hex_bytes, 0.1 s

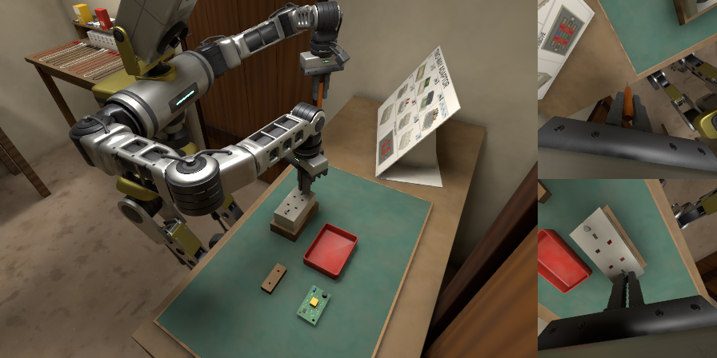R 64 569 572, 0 100 0, -56 0 83, 6. L 126 432 815, 0 100 1, -97 1 -24, 15. Base. Camera 668, -3 68 73, 100 5 0

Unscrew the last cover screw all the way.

8008008008008007F4DA5800800800800800800FFE800800800
